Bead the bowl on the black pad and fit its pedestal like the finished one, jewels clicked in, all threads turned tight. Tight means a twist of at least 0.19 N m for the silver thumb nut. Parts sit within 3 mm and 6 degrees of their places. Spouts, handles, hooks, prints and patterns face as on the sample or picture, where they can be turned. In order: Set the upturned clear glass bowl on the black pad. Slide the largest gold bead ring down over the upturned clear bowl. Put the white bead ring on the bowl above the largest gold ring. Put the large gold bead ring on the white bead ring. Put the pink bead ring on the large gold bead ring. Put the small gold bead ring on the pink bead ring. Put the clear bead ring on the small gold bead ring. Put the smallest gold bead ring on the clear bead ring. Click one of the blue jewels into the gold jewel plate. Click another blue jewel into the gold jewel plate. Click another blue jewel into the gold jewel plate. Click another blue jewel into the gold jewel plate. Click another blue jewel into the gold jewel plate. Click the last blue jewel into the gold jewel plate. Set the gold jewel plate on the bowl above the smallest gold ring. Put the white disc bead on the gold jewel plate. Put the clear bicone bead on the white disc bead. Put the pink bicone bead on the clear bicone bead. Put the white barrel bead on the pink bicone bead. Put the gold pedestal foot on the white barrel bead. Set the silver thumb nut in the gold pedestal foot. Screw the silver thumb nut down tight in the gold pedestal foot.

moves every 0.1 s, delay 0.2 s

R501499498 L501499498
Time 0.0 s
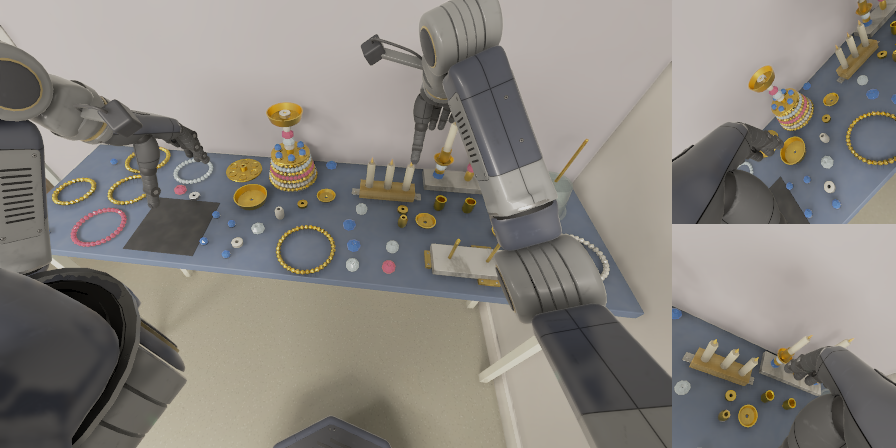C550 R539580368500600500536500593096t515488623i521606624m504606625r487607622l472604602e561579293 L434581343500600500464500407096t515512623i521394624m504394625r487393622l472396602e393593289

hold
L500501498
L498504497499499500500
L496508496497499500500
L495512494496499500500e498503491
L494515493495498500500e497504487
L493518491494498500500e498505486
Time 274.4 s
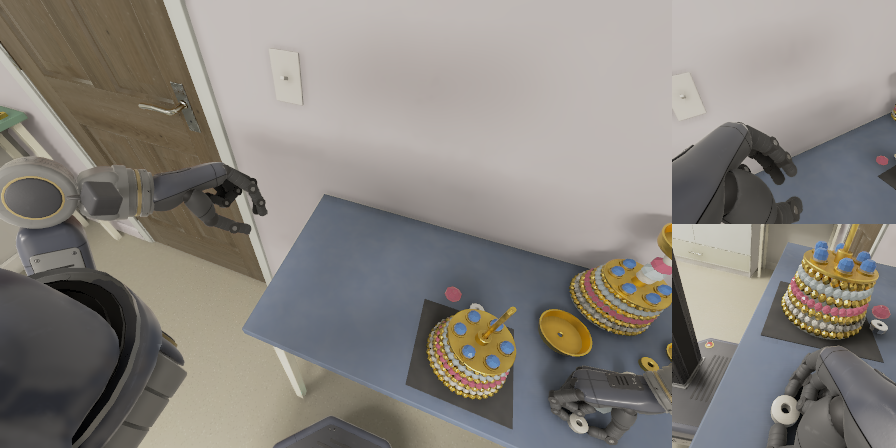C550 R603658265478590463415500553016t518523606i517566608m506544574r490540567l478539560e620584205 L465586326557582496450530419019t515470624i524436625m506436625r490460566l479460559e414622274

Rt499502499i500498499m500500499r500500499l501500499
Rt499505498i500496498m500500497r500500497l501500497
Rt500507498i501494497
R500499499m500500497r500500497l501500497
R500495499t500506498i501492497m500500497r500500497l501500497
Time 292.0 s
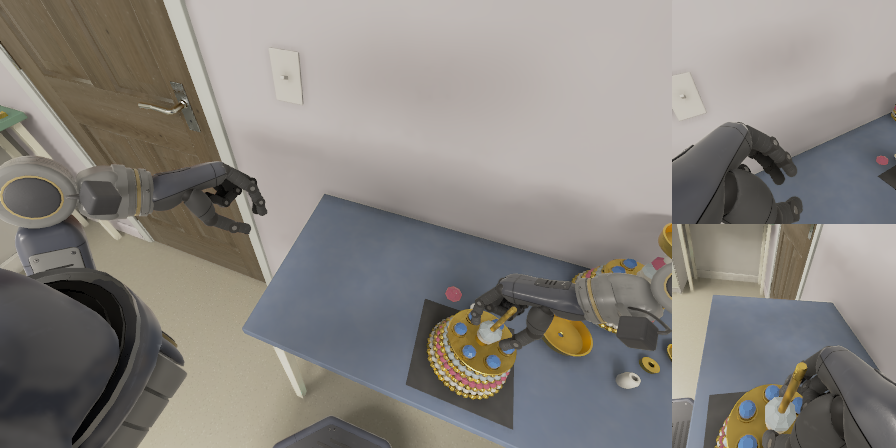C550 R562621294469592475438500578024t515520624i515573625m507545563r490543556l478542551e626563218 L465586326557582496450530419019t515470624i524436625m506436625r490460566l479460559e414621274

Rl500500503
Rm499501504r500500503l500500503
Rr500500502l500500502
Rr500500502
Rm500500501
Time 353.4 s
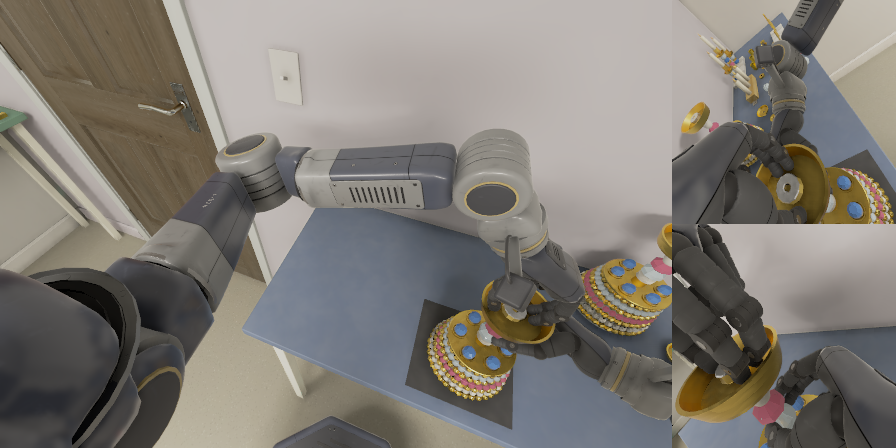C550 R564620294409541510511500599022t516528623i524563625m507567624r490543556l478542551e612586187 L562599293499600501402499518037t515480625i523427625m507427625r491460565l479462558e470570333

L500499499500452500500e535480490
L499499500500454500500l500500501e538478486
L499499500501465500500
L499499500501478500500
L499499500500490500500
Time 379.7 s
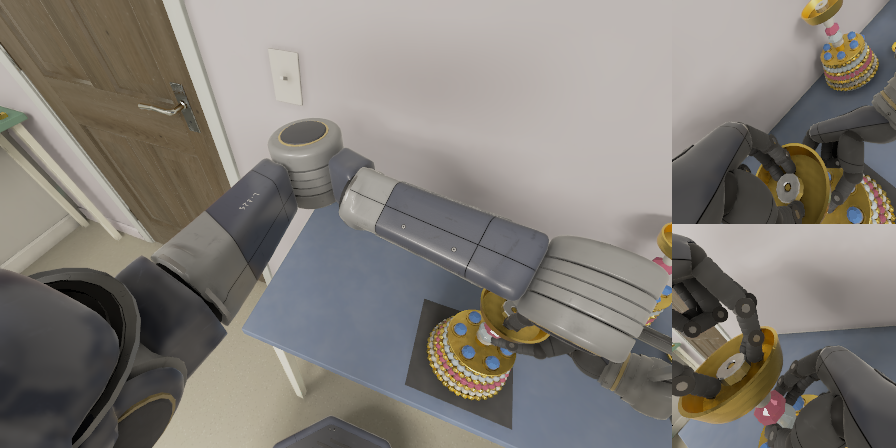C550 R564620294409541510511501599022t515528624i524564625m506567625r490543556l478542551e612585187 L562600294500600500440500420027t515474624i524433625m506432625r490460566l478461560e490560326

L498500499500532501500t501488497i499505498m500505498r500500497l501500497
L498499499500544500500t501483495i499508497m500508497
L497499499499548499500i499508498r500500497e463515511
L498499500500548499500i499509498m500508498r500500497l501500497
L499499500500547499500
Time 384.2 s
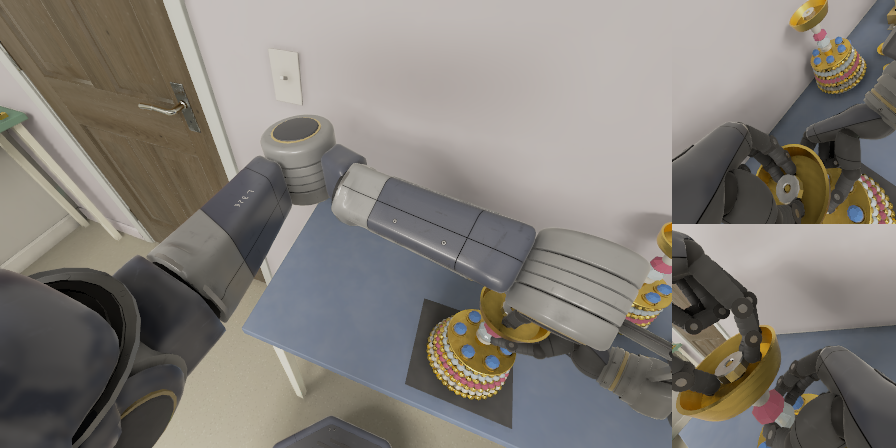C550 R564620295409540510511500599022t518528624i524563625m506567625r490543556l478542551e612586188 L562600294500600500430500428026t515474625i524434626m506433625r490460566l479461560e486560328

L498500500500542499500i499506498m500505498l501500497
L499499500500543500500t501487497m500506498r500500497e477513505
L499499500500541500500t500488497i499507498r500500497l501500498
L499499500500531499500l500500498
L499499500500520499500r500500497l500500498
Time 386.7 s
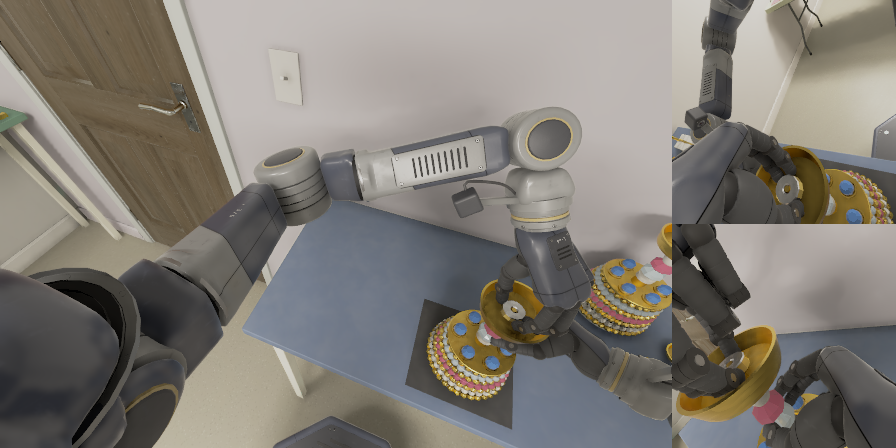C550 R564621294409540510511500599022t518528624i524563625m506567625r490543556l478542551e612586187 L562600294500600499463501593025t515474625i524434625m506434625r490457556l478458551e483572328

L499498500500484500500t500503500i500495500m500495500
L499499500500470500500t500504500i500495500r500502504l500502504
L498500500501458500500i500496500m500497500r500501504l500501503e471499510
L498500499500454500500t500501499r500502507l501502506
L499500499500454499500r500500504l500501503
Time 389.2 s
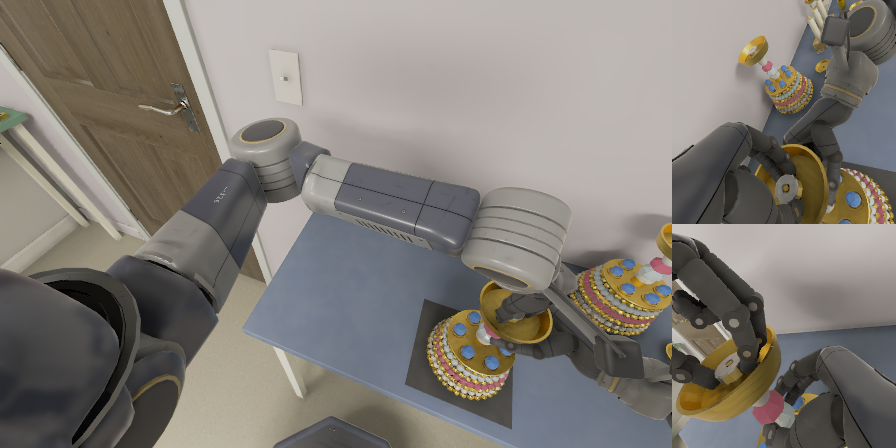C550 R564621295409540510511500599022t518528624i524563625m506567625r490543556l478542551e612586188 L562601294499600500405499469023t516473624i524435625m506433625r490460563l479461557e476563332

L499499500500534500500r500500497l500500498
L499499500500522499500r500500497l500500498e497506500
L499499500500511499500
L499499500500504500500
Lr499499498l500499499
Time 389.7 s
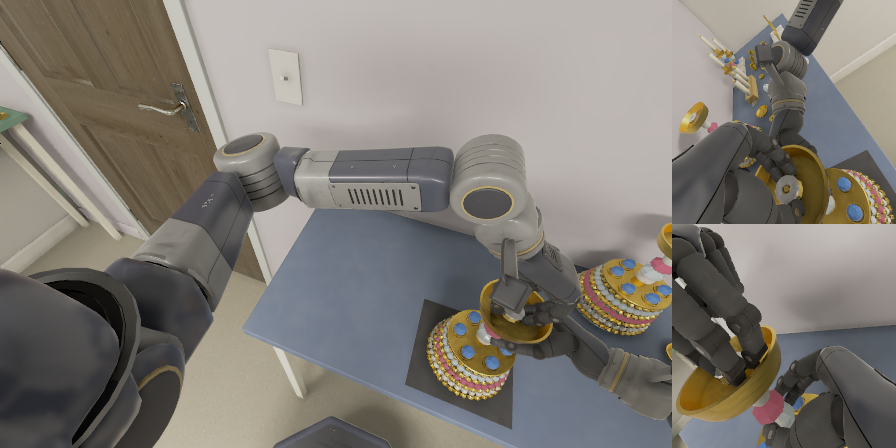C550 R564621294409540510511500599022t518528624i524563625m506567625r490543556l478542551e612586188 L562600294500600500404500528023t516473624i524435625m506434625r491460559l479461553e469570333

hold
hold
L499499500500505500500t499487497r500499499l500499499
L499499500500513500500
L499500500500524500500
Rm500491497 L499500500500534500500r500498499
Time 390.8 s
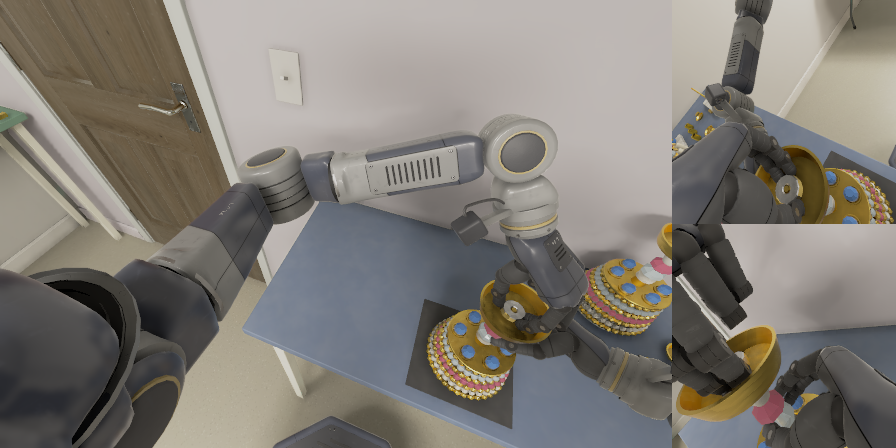C550 R564621294409540510511500599022t518528624i524563625m507567625r490543556l478542551e612586188 L562600294500600500443500582023t516473624i524435625m506434625r490457556l478459551e478573330

L499499499500504500500
hold
hold
Lt499492498i500503499m500503499
L500500499500501500500t500499500i500501500m500501500
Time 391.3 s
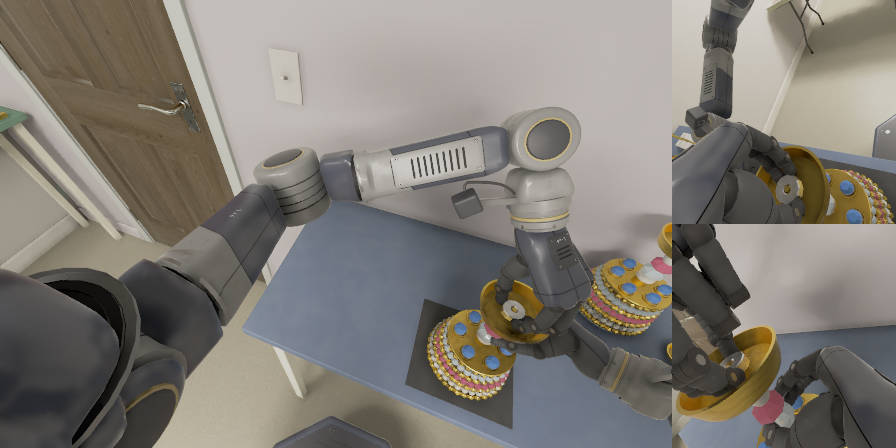C550 R564620294409540510511500599022t518528624i524563625m507567625r490543556l478542551e612586187 L562600294500600500462500593023t516474625i524436625m506434625r490457556l478459551e483572328

L500499499t500501500i500499500m500499500
L499498500500498500500t500502500i500497500m500497500
L499498500500492500500t499503500i500496500m500496500
L499499500500484500500t499505500i500494500m500494500r500501501l500501501e488500505
L498500500501470500500t499504500i500495500m500495500r500503503l500501504
L498500500501458500500t499501500i500496500m500496500r500502506l500501503
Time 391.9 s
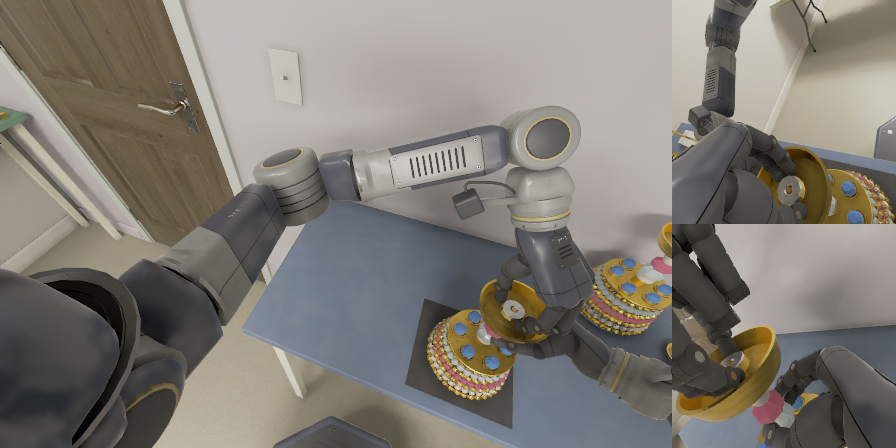C550 R564621294409540510511500599022t518528624i524563625m507567625r490543556l478542551e612586188 L562600294500600500458500591030t517477625i524433625m506432625r490457556l478459551e482572328

L498500499500454500500m500497500l501501506e473493509
L499500499500454500500m500497500r500500503
L499500499500454500500r500500502l501501504e492494503
L500500499499454500500r500500502l500500502
L500499499499453500500r500500502l500500501
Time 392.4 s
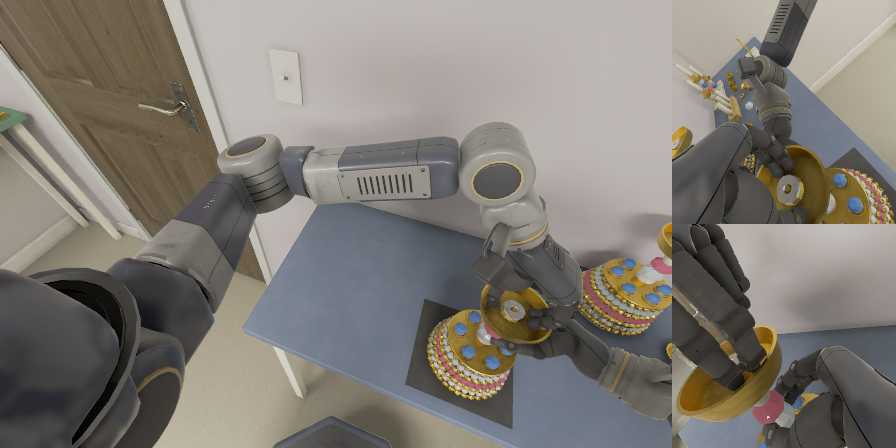C550 R564621294409540510511500599022t518528624i524563625m507567625r490543556l478542551e612586188 L562600294500600501408499538037t515480625i524427625m506427625r490460562l479461557e470569333

L500499500500452500500r500500502
L500500500500452500500r500500502
L500500501500452500500e539482486
L500500501501462500500
L499499500501476500500t500496499i500502500m500501500
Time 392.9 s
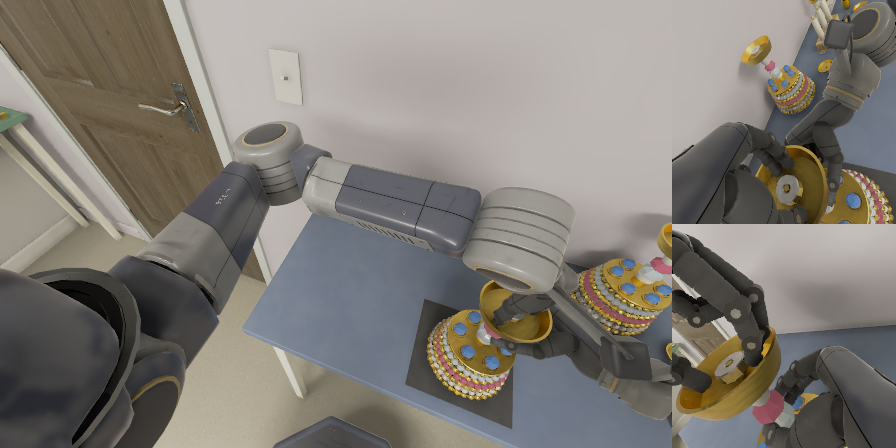C550 R564621295409540510511500599022t518528624i524563625m507567625r490543556l478542551e612586188 L562600293500600500412500452038t515480625i524427625m506426625r490460565l479461559e479564331

L498501500500487500500t500493499i500505500m500504500
L498502500m500505500
L499502500i500505500m500505500
L499501500500501500500t500497500i500505500m500505500
L499500500500506500500t500502500m500505500e494496504
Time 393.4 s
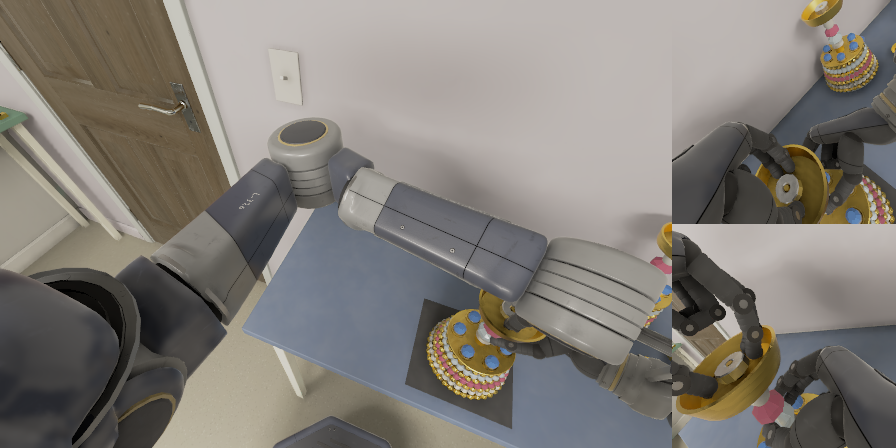C550 R564621295409540510511500599022t518528624i524563625m507567625r490543556l478542551e612586188 L562600294500600500440500420029t515474624i524431625m506429625r490460566l479461559e489560326

L499500500500513500500t500501500i499500500m500501500
L498500499499525500500t500495499i499502499m500501499r500500499
L498500499499536500500t500489498i499504499m500503498r500500497l500500497
L498499499500541500500t500489498i500505499m500505498l501500497e465511513
L498499500500542500500t500489497i500506498m500506498r500500497
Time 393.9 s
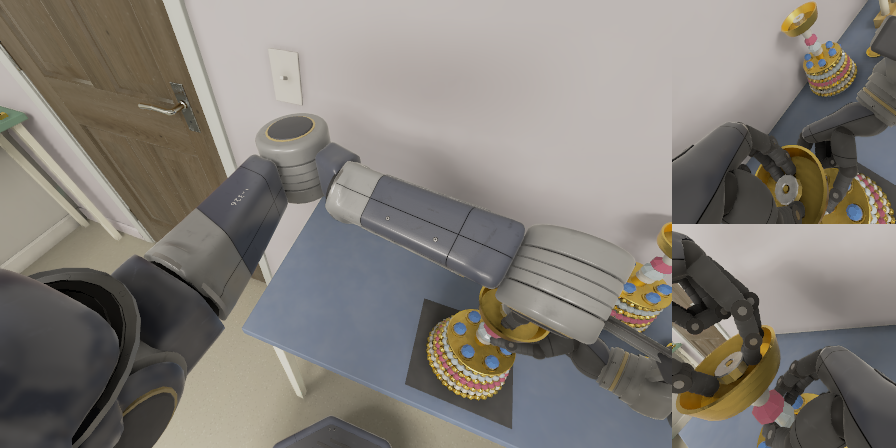C550 R564621295409540510511500599022t518528624i524563625m507567625r490543556l478542551e612586188 L562600294500600500424500435026t516474624i523434625m506432625r490460566l479461559e484561329

L499499500500543500500r500500497l501499498
L499499500500542499500t500489497i499506498m500507498l500500498
L499499500500533499500i499505499r500500497l500500498e491510501
L500499500500522499500t500490498i499504500m500505499r500500497l500500498
L500499500500512499500t499491498i499503500l500499498
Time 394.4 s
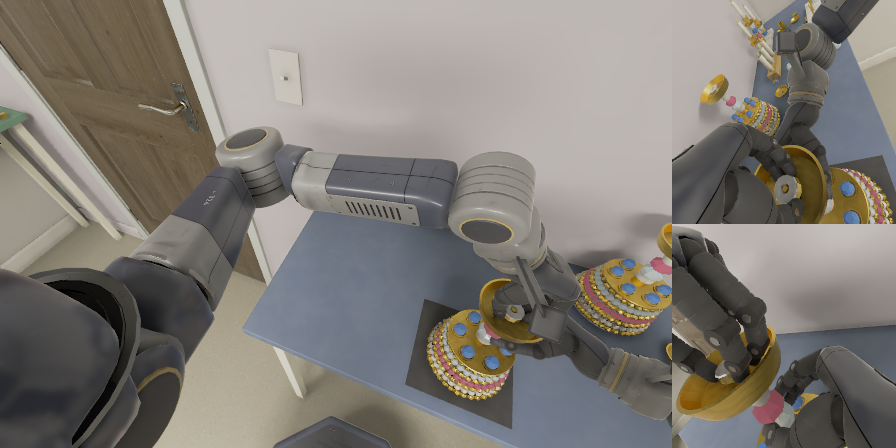C550 R564621294409540510511500599022t518528624i524563625m507567625r490543556l478542551e612586188 L562601293499600500400499509023t516473624i524436625m506433625r490460561l479460555e470568333

Lt499489497i499504499r500499498l500499498
Lt499487497l500499498
Lm500505498r499499498
L499499500500500500500r499499499l500499499
L499499500500505500500
L499500500500513500500
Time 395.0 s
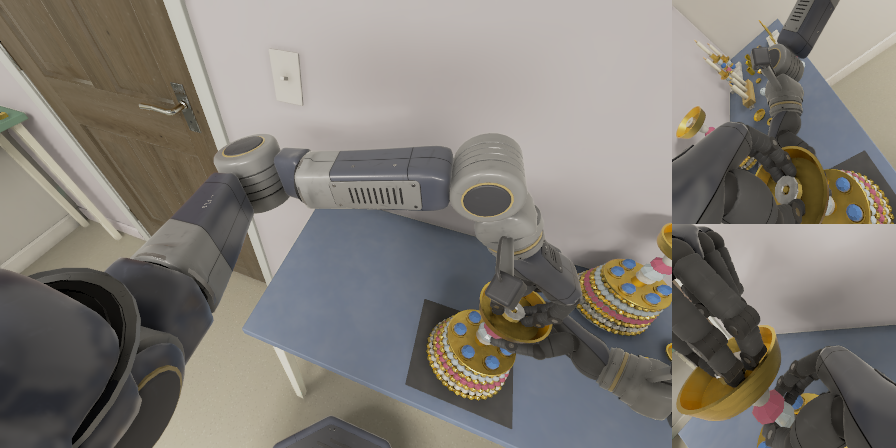C550 R564621294409540510511500599022t518528624i524563625m507567625r490543556l478542551e612586188 L562601293500600500405500530023t517473624i523436625m506434625r490459557l479459552e469570333

L499500500501524500500t498487497r500498499
L499500500501534501500
L500500500500540501500e524502493
L500499500500541500500
L500499500500533499500
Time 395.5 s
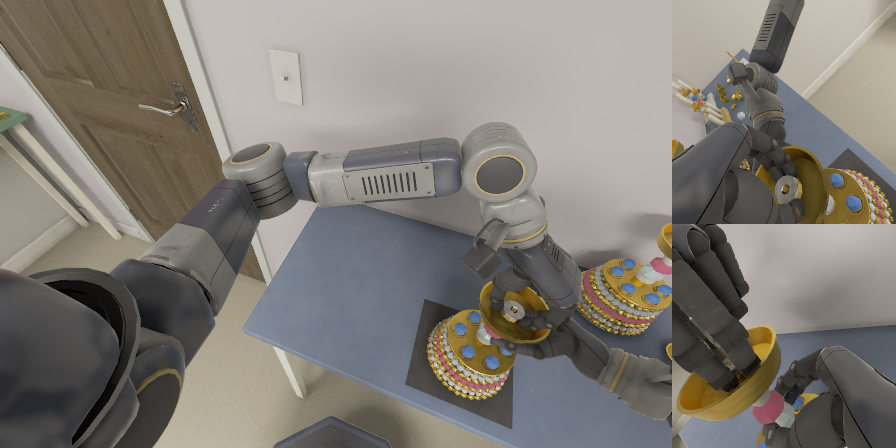C550 R564621295409540510511500599022t518528624i524563625m507567625r490543556l478542551e612586188 L562601294500600500421500561023t517473624i523436625m506434625r490457556l478458551e473573332

L500500499500522500500
L500499499500512500500
hold
hold
L500500499500501500500t497489497m500504499
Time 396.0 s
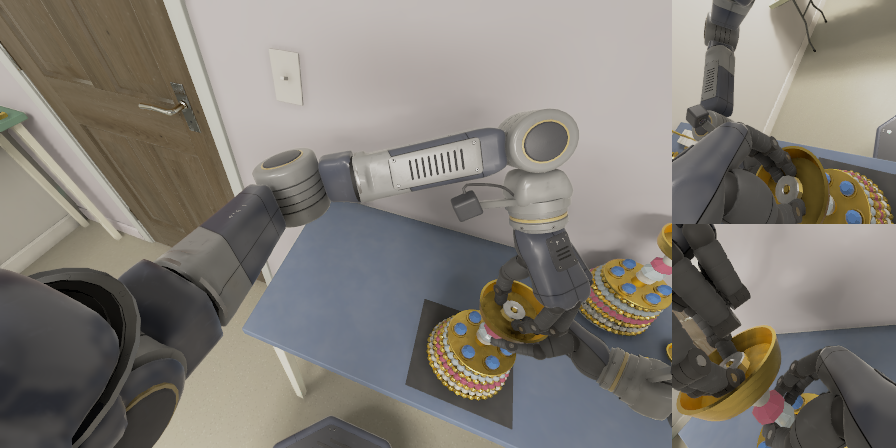C550 R564621294409540510511500599022t518528624i524563625m507567625r490543556l478542551e612586187 L562601294500600500461500592023t517473625i523436625m506434625r490457556l478458551e483573328

Lt499495499i500502500m500502500
L500499499t500501500i500499500m500499500
L500499499501498500500t500502500i500498500m500498500
L500498499501492500500t499503500i500497500m500497500e494497503
L499498499500484501500t499503500i500496500m500495500
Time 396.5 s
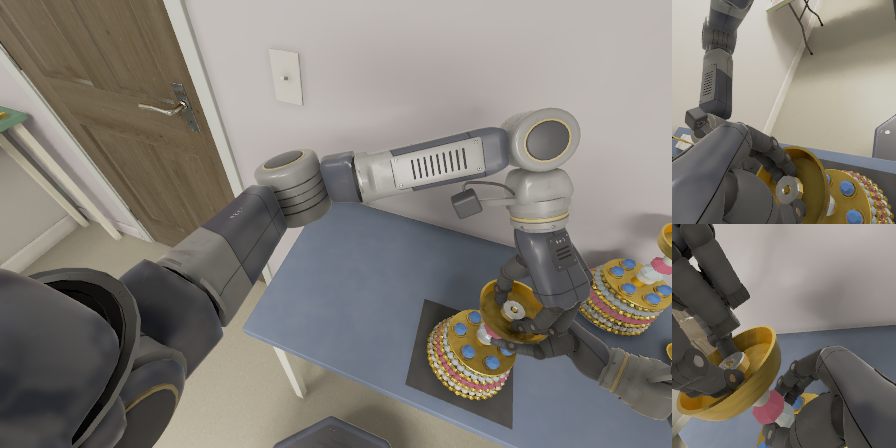C550 R564621294409540510511500599022t518528624i524563625m507567625r490543556l478542551e612586187 L562601294500600499463501593024t517474625i524436625m506434625r490457556l478458551e483573328

L498499500500471501500t498504500i500494500m500493500r500502503l500502502
L498501500501458500500i500495500m500494500r500501503l501503503e471499510
L498500499501454500500t498501500i500496500m500495500r500502506l501502505
L499500499500454500500r500500504
L500501499500454500500r500501503e492494503
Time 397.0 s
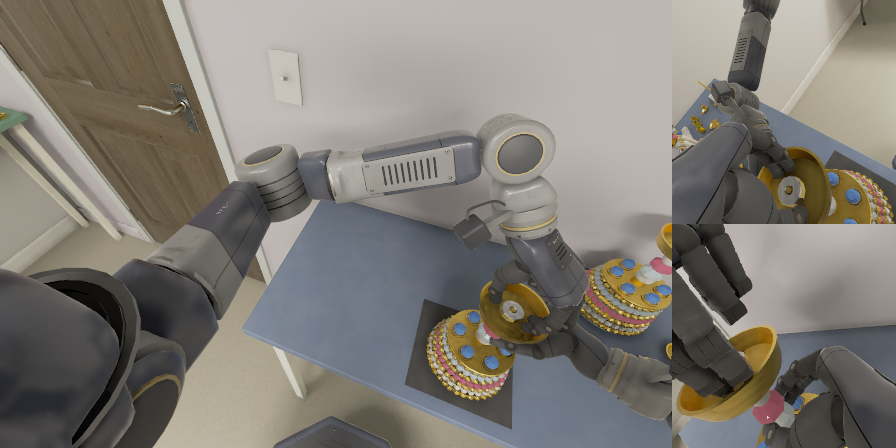C550 R564621294409540510511500599022t518528624i524564625m507567625r490543556l478542551e612586188 L562600294500600500426499568037t516480625i524429625m507428625r490458558l478460553e474572331

L500500499500454500500r500500502l500500502e504496500
L499500500500453500500r500500502
L500500500500452500500m499499501r500500502l500500502
L500500500500452500500m499500501r500500502e533482491
L500499501500452500500l500500502e538477487
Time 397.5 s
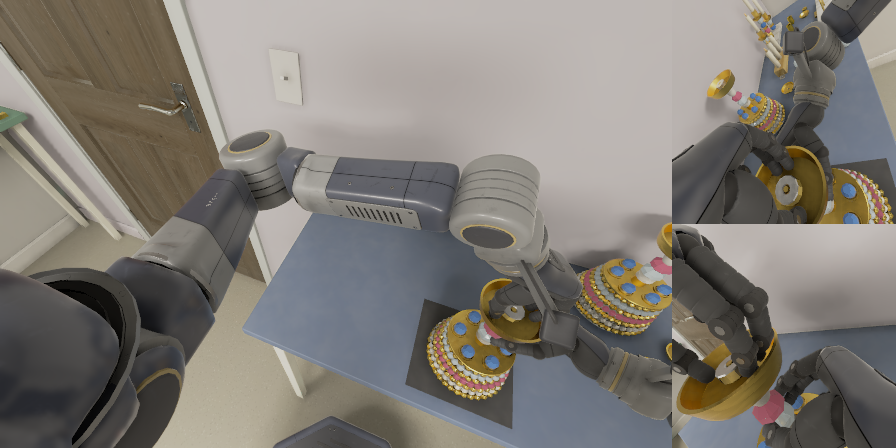C550 R564621295409540510511500599022t518528624i524564625m507567625r490543556l478542551e612586188 L562600293499600500401499486039t515480625i524427625m507425625r490459563l479461557e472568333

L500499501500462500500r500501501
L499499500500476500500t500496500i500502500m500502500r500501501
L499501500500487500500t500494500i500505500m500506500
L499502500500495500500t500494499
Lt500494500i500505500m501506500
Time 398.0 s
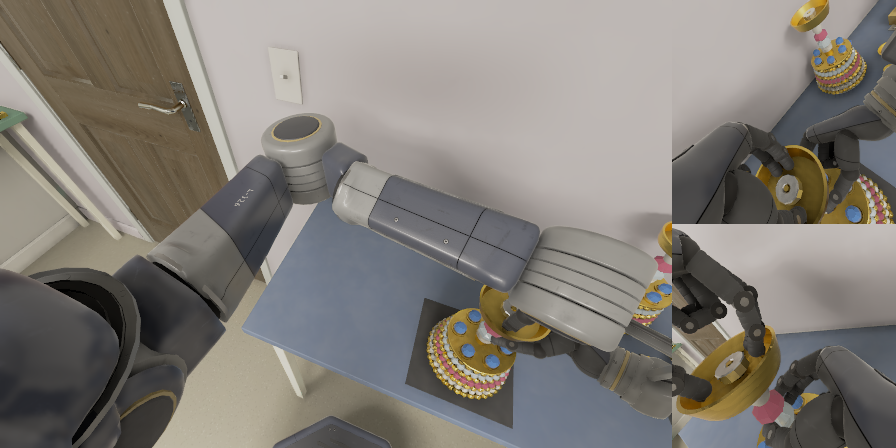C550 R564620295409540510511500599022t518528624i524564625m507567625r490543556l478542551e612585188 L562599294500600500434500425038t515480625i524427625m506425626r490459565l478461560e488559327

L498501500500502500500t500495500i500505500m501506500
L498501499500507500500t500501500i500505500m500501499
L499500499500513500500t500498499i500501500m500503499e488498507
L499501499500526500500t500493498i499502499m500505498r500500499l501500499
L498500499500539500500t500489497i499503499m500506498r500500497l501500497
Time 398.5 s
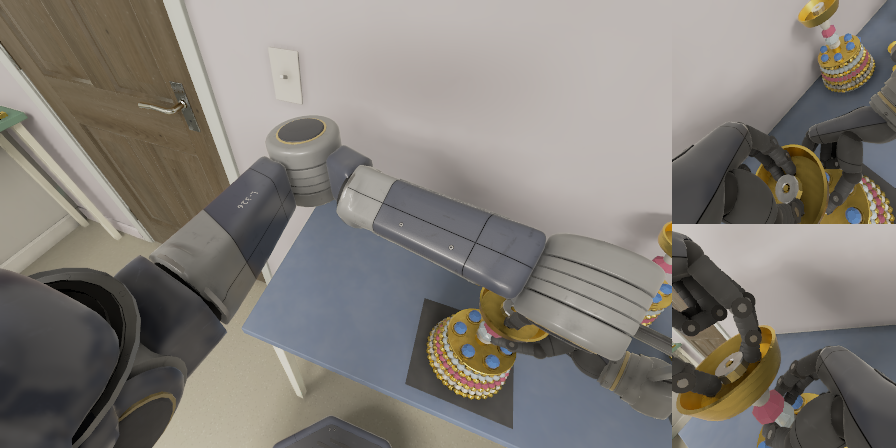C550 R564620295409540510511500599022t518528624i524564625m507567625r490543556l478542551e612585188 L562600294500600500437500423025t515473625i524434626m507432626r490460566l478461560e488560327

L497500500499545500500t500488497i499504499m500506498e462514513
L498500500499546500500t500488497m500507498r500500497l501500497
L499499500500536499500t500487497i500505499m500508498r500500497l501499497
L499499500500523499500
L500499500500512499500t499491498i500502499m500505498r500500497l500500498
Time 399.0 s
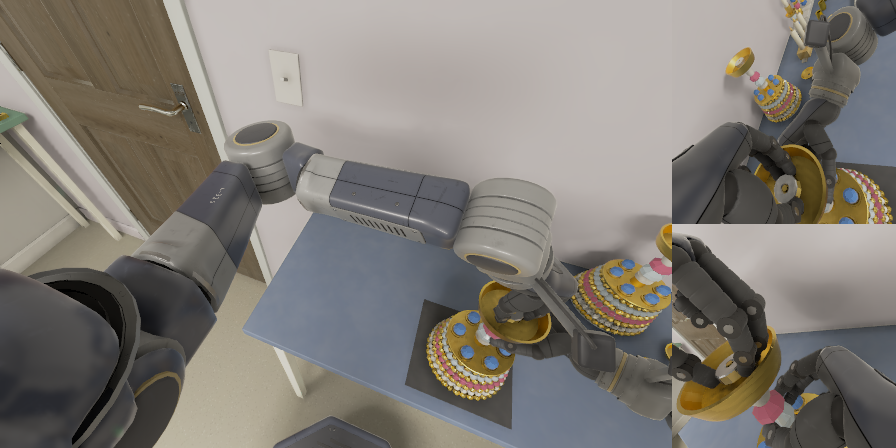C550 R564621294409540510511500599022t518528624i524564625m507567625r490543556l478542551e612586188 L562601293499600500402499482023t516472624i523435625m506432626r490460563l479461557e473566333

Lr500500497l500500498
Lt499489497l500500498
Lt499488497i499503499m500506498r500499498l500499498
L499499500500500500500t499486496
L499499500500505500500l500499499e498498501
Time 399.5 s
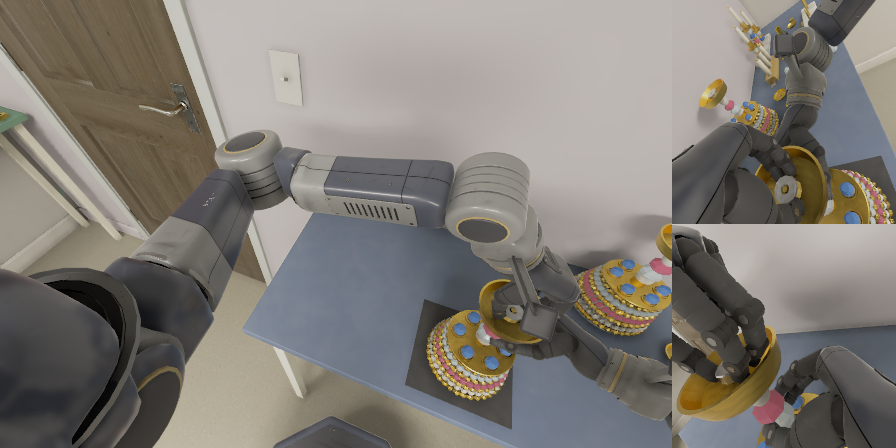C550 R564621294409540510511500599022t518528624i524564625m507567625r490543556l478542551e612586188 L562601293500600500400500505023t516473624i524435625m507433625r490460558l479460553e470569333

L499500500500512500500t499488497r499499499l500499499
L499500500500523500500t499487497
L500500500500533500500m499507498r500499499l500499499
L500500500500537500500r500498499
L500500500500539500500t498486496
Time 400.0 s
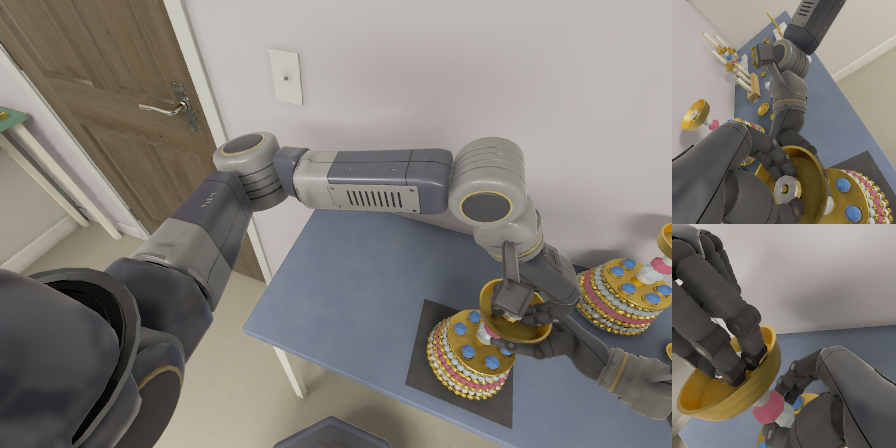C550 R564621295409540510511500599022t518528624i524564625m507567625r490543556l478542551e612586188 L562601293500600500405500531023t516473624i523436625m507433625r490459557l478459551e469569333

L500500500500539500500
L500500500500538500500e526499492
L500499500500531500500
L501499499500522500500
L501499499500512500500
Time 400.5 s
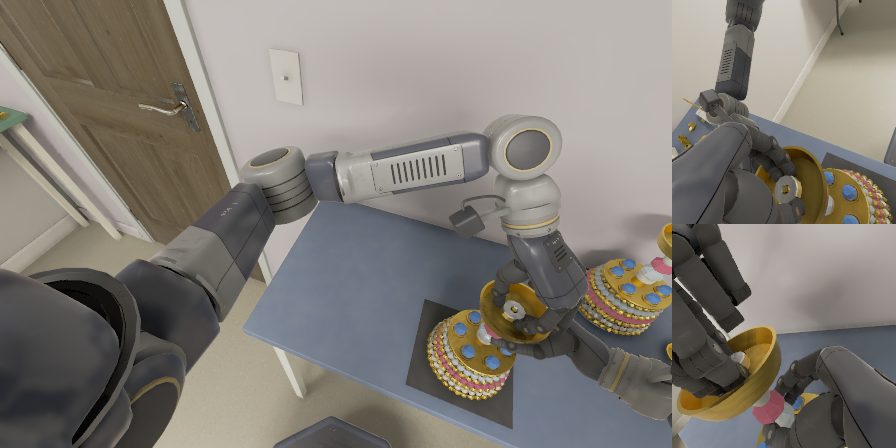C550 R564621294409540510511500599022t518528624i524564625m507567625r490543556l478542551e612586188 L562601294500600500448500585023t517473624i523436625m506434625r490457556l478458551e478573330

hold
L500499498500501500500t496486496m501505498
hold
Lt496488497
Lt499495499i500501500m499502499
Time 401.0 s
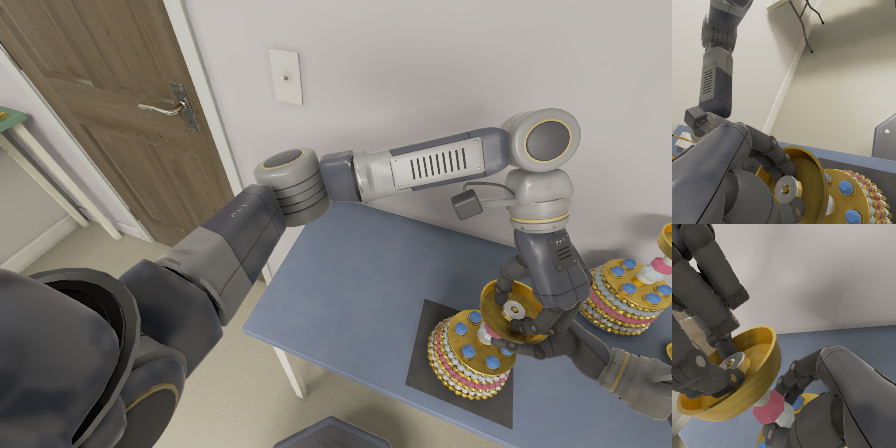C550 R564621294409540510511500599022t518528624i524564625m507567625r490543556l478542551e612586187 L562601294500600500462500592023t517473624i523436625m506434626r490457556l478458551e483572328

Lt501500500i500499500m499500500
Lt500502500i500498500m499498500
Lt500502500i500496500m500497500
Lt499503500i500495500m500495500
Lt498504499i500495500m500493500r500502504l500501503
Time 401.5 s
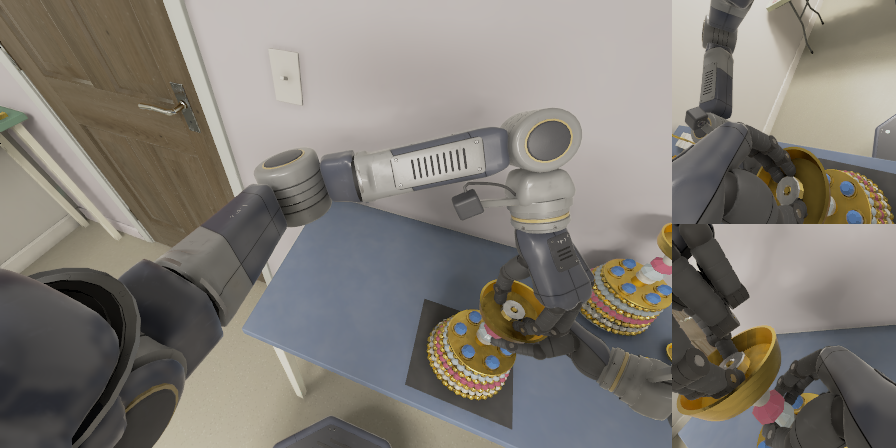C550 R564621294409540510511500599022t518528624i524564625m507567625r490543556l478542551e612586187 L562600293500600500462500592027t518476625i523434625m506433625r490457556l478458551e483572328

Li500496500m500492500r500501504
Li500497501m501492501r500502507l501502506
Lt499500500l500501503
Lm500493501r500500503l500500503
Lm500494501r500500502l500500502
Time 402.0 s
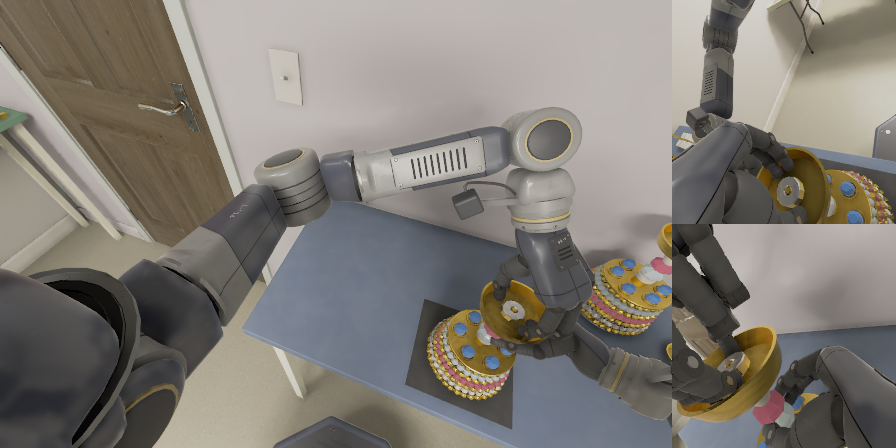C550 R564621294409540510511500599022t518528624i524564625m507567625r490543556l478542551e612586187 L562600293500600500462500592036t516480624i523428625m506429624r490459560l478459554e483572328

L499501500r500500502
L499501500501494500500
L499500499501486500500r500500502l501500501e489498505
L498500499500472501500m500498501
L499501500500456501500m499498501
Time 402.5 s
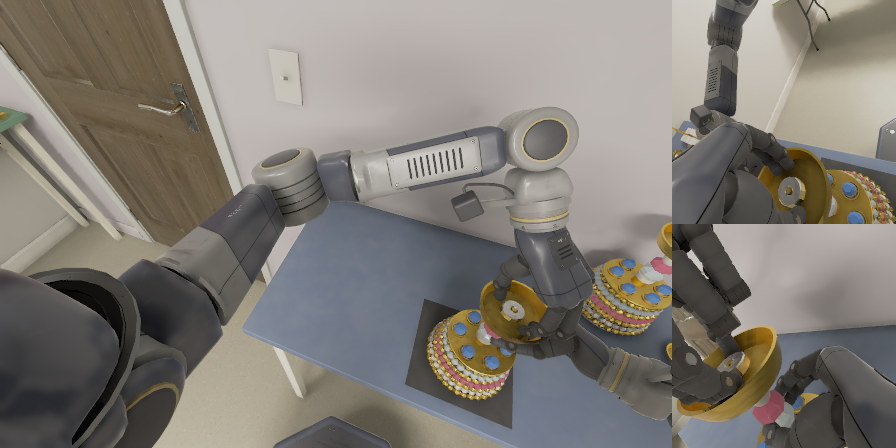C550 R564621294409540510511500599022t518528624i524564625m507567625r490543556l478542551e612586188 L562600293501600500456501590038t515480624i523427626m507425625r490459565l478460558e482572328

L499501500500451500500m499499501l500501501e473492509
L499501500501453500500
L499501500501454500500m499501500e493491503
L499501499500454500500e509511496
L499501500500456500500m500501500e520524491
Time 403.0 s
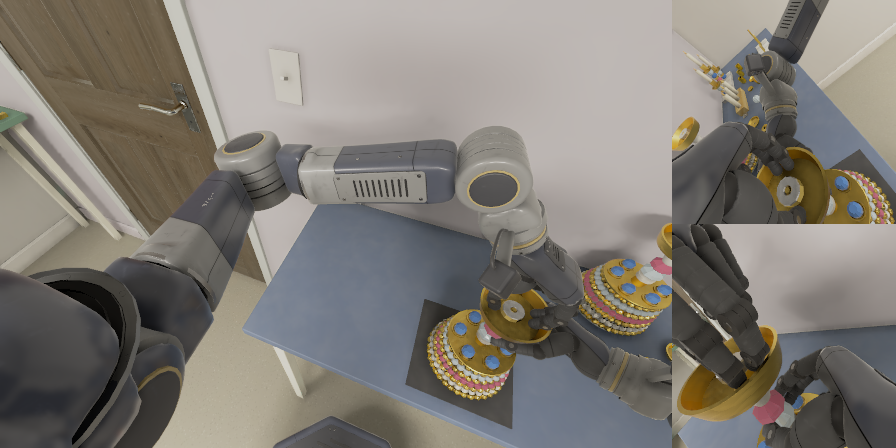C550 R564621295409540510511500599022t518528624i524564625m507567625r490543556l478542551e612586188 L562600293500600500405500530039t515480624i523427626m506424626r490459566l479461560e470569333

L500500500500467500500m500501500
L499500500500480500500
L499500501500490501500
hold
hold
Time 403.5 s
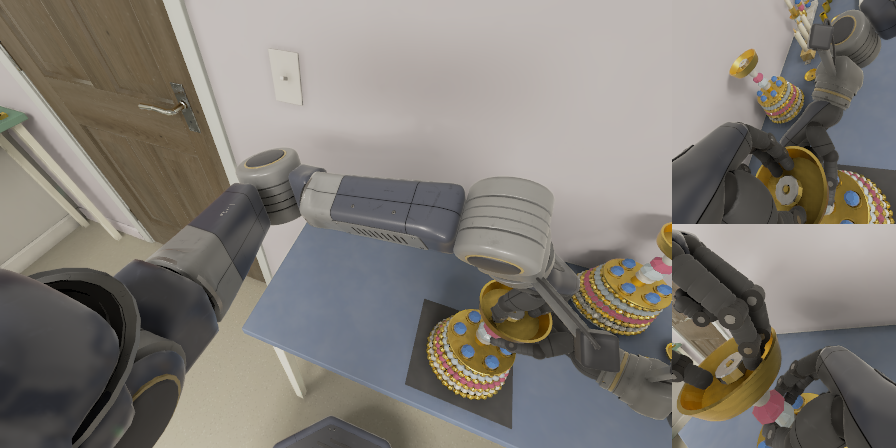C550 R564621295409540510511500599022t518528624i524564625m507567625r490543556l478542551e612586188 L562600293501600500404501471038t515480624i523427626m506426626r490459566l479461560e476574331

Lm501500500
L498501500
L497502501t500496500i500505499m500505499
Li500506500m500506500
Lt500496500
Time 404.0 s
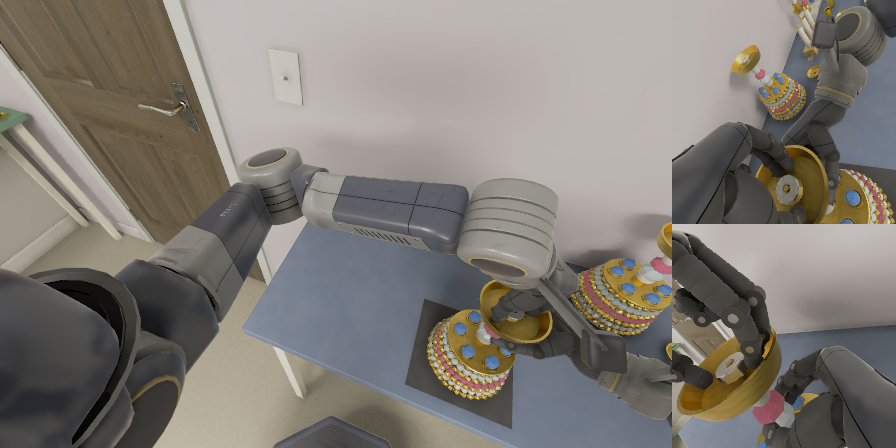C550 R564621295409540510511500599022t518528624i524564625m507567625r490543556l478542551e612586188 L562600294500600500405500470037t515480624i523427626m507427626r490459566l479461560e476574330

Lt500496500i500504500m500505500
Li500501500m500500499
Lt500496500
Lt500499500m500499500
Lt500493499i500505499m500506499r500500499l500500499
Lt501486496i499510497m499511497r500500497l501500497
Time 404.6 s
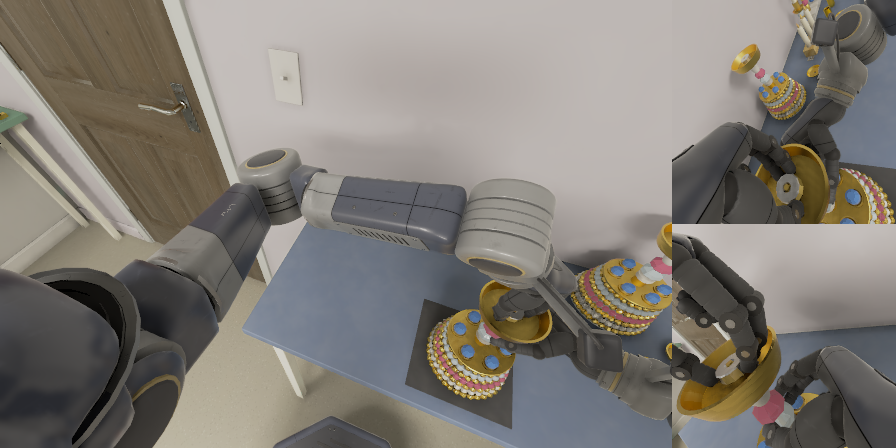C550 R564621295409540510511500599022t518528624i524564625m507567625r490543556l478542551e612586188 L562601294500600500405500470026t515473624i524432626m507431625r490459566l479461560e476574330

Lt502479493i498513496m499513495
L498500500500501500500r500500497l501499497
L498499500500507500500t502479493i498512497m500512496r500500497l501500497
L498499500500515500500r500500497l500500498
L498500500500525500500i499513496r500500497l500500498
L498500499500534500500i499513496r500500497l500500498
L498500499500538500500
